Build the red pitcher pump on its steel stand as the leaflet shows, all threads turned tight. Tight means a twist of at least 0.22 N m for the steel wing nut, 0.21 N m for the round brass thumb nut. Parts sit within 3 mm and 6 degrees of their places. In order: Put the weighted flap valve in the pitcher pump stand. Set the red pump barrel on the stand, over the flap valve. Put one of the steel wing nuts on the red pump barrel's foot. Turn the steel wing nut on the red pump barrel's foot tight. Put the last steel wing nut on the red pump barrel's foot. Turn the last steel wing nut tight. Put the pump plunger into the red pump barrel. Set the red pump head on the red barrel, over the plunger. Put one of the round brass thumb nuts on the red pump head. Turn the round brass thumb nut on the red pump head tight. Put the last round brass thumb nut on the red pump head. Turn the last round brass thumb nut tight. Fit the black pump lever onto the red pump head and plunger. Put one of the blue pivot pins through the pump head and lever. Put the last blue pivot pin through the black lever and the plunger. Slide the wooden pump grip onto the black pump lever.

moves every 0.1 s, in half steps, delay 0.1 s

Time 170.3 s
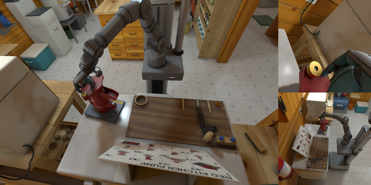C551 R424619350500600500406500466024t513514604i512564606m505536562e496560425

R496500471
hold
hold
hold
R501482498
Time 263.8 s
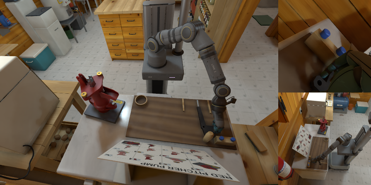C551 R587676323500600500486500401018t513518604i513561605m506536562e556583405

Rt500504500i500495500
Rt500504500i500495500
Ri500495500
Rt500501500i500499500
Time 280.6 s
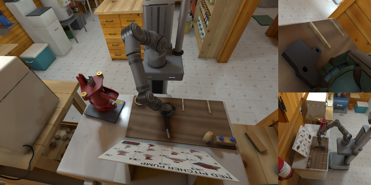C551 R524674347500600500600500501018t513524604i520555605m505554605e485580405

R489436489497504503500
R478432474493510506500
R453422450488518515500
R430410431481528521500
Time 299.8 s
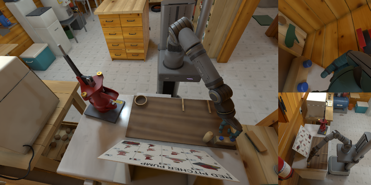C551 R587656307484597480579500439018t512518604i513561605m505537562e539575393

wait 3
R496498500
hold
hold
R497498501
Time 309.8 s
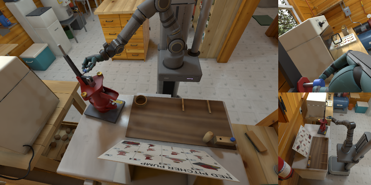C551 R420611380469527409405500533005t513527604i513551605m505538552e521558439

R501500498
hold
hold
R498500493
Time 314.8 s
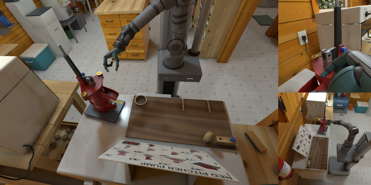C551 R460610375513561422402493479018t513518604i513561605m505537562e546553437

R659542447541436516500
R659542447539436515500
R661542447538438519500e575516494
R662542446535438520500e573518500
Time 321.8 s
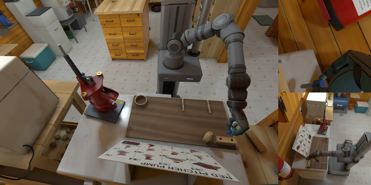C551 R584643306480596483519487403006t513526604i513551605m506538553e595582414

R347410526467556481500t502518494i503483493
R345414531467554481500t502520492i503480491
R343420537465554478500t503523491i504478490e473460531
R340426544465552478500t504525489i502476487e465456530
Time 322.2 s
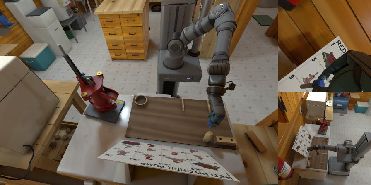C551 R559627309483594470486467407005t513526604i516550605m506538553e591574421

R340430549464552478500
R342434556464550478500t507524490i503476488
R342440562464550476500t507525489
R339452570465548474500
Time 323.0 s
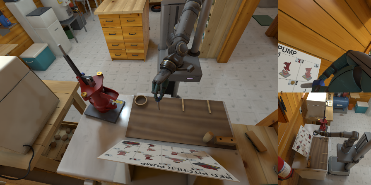C551 R507607328484580442430449450005t515527604i513550605m506538553e561554436

R345482593459542472500
R347488598457540471500
R350496604456538470500
R353506607454538468500t501522491i504479490
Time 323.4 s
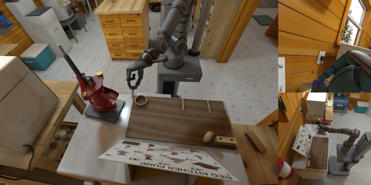C551 R482603342480568429414454480004t515527604i513550605m506538553e555553440

R356514610451536466500t500514495i503486495
R360524612449534466500t500510497i502490497
R366532612445532464500t500512497i501489496
R373540610444528462500i501488495
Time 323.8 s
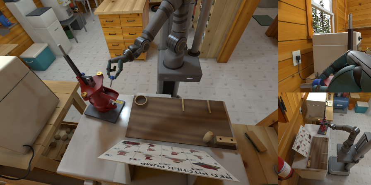C551 R458604360476551417405470509005t514526604i514551605m506538553e547553440

R390540598449524466500t500511497i501489496
R415534577459518472500
R445524550472512483500
R471512525485508490500
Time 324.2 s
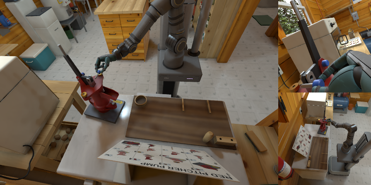C551 R439610376471531409404494528006t514526604i513551605m506538553e536554435

hold
hold
hold
hold
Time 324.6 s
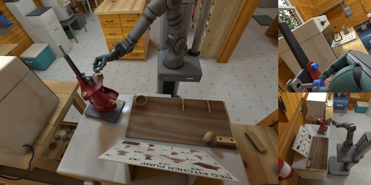C551 R435611380470526408405501532006t513526604i513551605m506538553e533555434

hold
hold
R501500498
R501500496
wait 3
R497498497499498502500
R495498492499496502500
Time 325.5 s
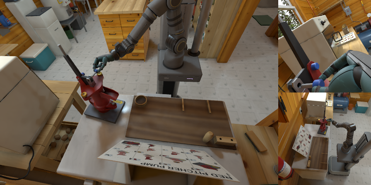C551 R435611379470526408405500532006t513526604i513551605m506538553e534555434

R493498489
R493498485
R494498483
R496498483
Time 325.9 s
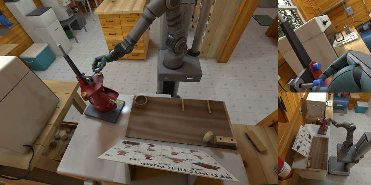C551 R434611378471525408405500530006t513526604i513551605m506538553e532555434

R496500488
R498500493
hold
hold
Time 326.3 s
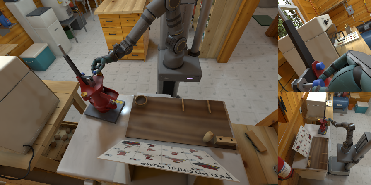C551 R434611376471525408405500530006t513526604i513551605m506538553e532555433

hold
R495500490
R493500480
R491500473
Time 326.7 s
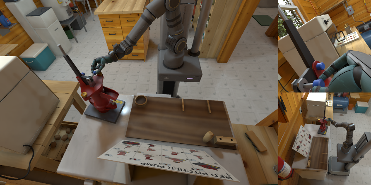C551 R433611375471525408405500530006t513526604i513551605m506538553e531555433

R492500471
R491500473
R494500476
R496500483
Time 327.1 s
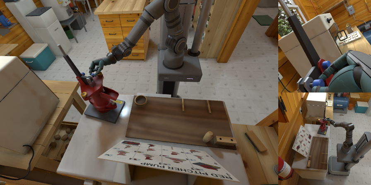C551 R432611371471525408405500530006t513526604i513551605m506538553e530556431

R497500490
hold
hold
Rt500509497i501492497
Rt500503499i500497499
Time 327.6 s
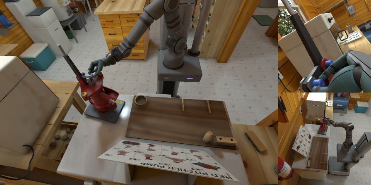C551 R432611369471525408405500530006t513526604i513551605m506538553e529556430

Rt500499500i500501500
Rt500499500i500501500
Rt500498500i500502500
Rt500498500i500502500
Rt500494500i500506500m500500501
Ri500507500m500500502
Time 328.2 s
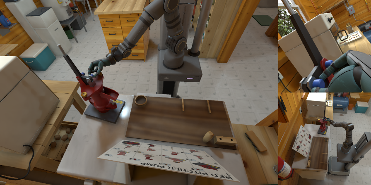C551 R432611369471525408405500530010t513523604i513553605m506538553e529556430

Rm500498506
Rm500498506
R499500502m500499506
R503500514m500501504
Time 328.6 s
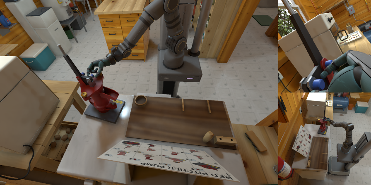C551 R432611369471525408405500530017t513518604i513560605m506536558e529556430

R509500527m500501503
R514500537
R514498537
R509500527
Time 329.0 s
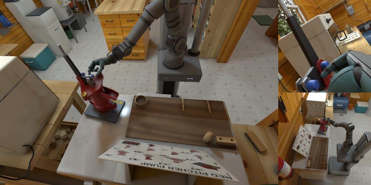C551 R433611373471525408405500530018t513518604i513560605m506537562e530556432

hold
hold
hold
hold
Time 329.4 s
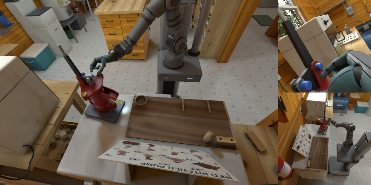C551 R434611377471525408405500530018t513518604i513560605m506537562e532555433

R507476494500498500500t500494500i500506500
R514454486500496500500t500492500i500508500
R533438470503490499500
R550442453506482500500
R569468436508476501500
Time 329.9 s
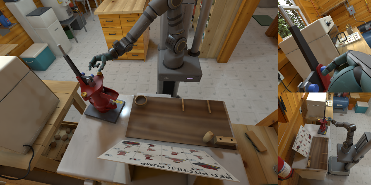C551 R436605375473525407404500528028t513512604i513567605m506537562e535554435

R583498427508472501500
R602530417509468499500
R615548411510464502500
R625560406510460502500
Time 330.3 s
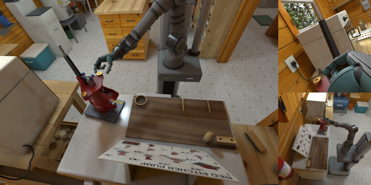C551 R449603364487530405401499514030t513510604i513568605m506537562e541553438

R628564405510460502500
R631566408511460500500
R632566411510460502500
R636566417510460502500
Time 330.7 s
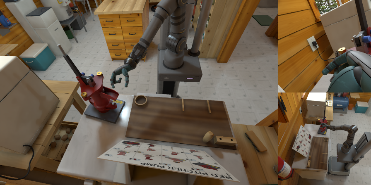C551 R471613348507535407400498491030t513510604i513568605m506537562e541553435

R639564420508460501500
R642566425508460501500
R644566430506460500500
R644566435506462500500e477514453
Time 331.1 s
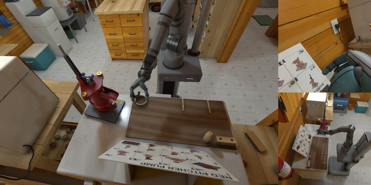C551 R495624335528540413405498469030t513510604i513568605m506537562e539554430

R647564438506462502500
R650564443506462502500
R650564448506460502500
R652566453504460501500
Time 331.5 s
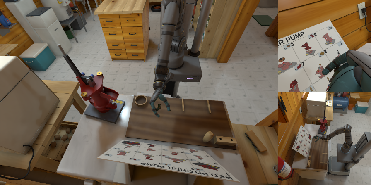C551 R520636325545543422414498449030t513510604i513568605m506537562e535557421

R653566457504460500500
R649564462504462500500
R642560468504466501500
R616550475504472501500
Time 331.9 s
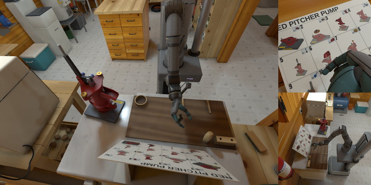C551 R546647317561546436428499431030t513510604i513568605m506537562e534563409

R586538481502478501500
R549522489
hold
hold
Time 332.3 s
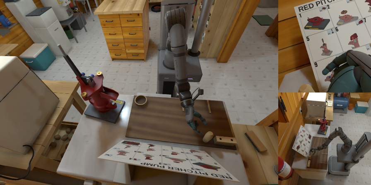C551 R563654314569547445438500421030t513510604i513568605m506537562e535568401

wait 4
R497498501
hold
hold
hold
R507516494
R516532487
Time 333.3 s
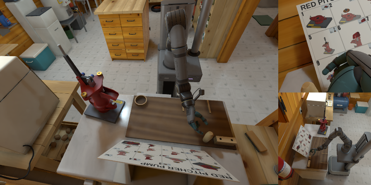C551 R563654314570547446439500421030t513510604i513568605m506537562e535568401

R525544479
R527546478
R525538479
R519530484
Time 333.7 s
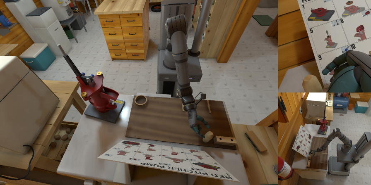C551 R567660311570547446439500421030t513510604i513568605m506537562e535573395

R512518492
hold
hold
hold
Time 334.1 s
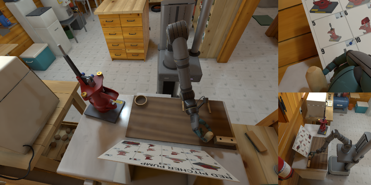C551 R569664309570547446439500421030t513510604i513568605m506537562e536577392

Rt500504500i500497500
Rt500506500i500495500
Ri500495500
Rt500505500i500495500
Ri500496500
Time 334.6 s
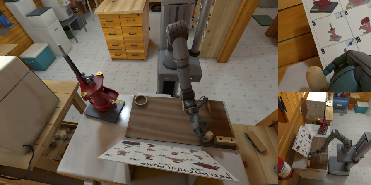C551 R570664309570547446439500421022t513515604i513564605m506537562e536577392

R498500499t500503500i500496500
Rt500503500i500496500
Rt500504500i500496500
Ri500501500
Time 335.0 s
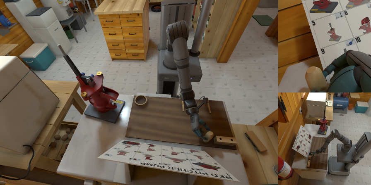C551 R569664309570547446439500421017t513518604i513560605m506537562e536577392

Rt500508498i501492498m500500499
Rt501516496i502483495m500500497
Rt501523492i503475491
R500496500t502523492m500500497
R500482500t502524491i504476491m500500497
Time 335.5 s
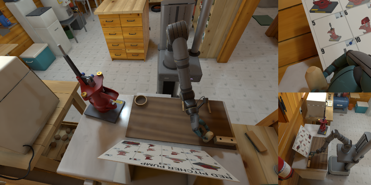C551 R569664309570547446439500421014t513521604i512557605m506537559e536577392

R497464501t502525492i504475491
R485450505500504500500t503525491m500500497
R469442514502508501500i505474490
R440426529500518500500t503526490m500500498
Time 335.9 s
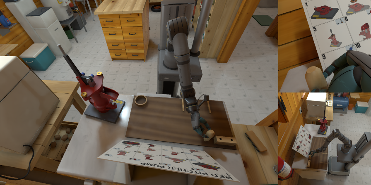C551 R568659310569547445438500422013t513521604i512557605m506537556e536574394

R414412542500526500500m500500498
R391400551500534500500m500500498
R381394555500536500500
R376392558500538500500
